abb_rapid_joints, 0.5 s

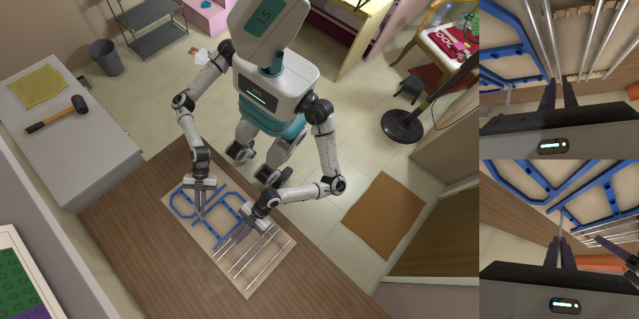R joints 69 7 -70 79 -137 62 -149, 623 116 130, 56 44 -70, -62 79 0, 8. L joints 27 46 -28 109 -147 69 32, 591 294 65, 69 -5 -72, 7 100 0, 16. Torso joints 279. Base. Camera 697 390 1162, -32 -28 -91, -67 75 1
T_ROB_R: MoveAbsJ [68.6,6.7,-69.7,79.0,-137.1,61.9,-148.9], vmax, fine, tool0;
T_ROB_R: g_MoveTo 8.2;
T_ROB_L: MoveAbsJ [27.2,46.4,-28.5,109.2,-147.3,69.2,32.0], vmax, fine, tool0;
T_ROB_L: g_MoveTo 16.3;
Set_torso [279.0];
Set_base [0.0,0.0,0.0];

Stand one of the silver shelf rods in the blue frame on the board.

T_ROB_R: MoveAbsJ [68.7,6.8,-69.9,79.5,-137.2,62.1,-148.4], vmax, fine, tool0;
T_ROB_R: g_MoveTo 30.0;
T_ROB_L: MoveAbsJ [24.0,45.3,-29.6,105.6,-150.1,63.7,31.6], vmax, fine, tool0;
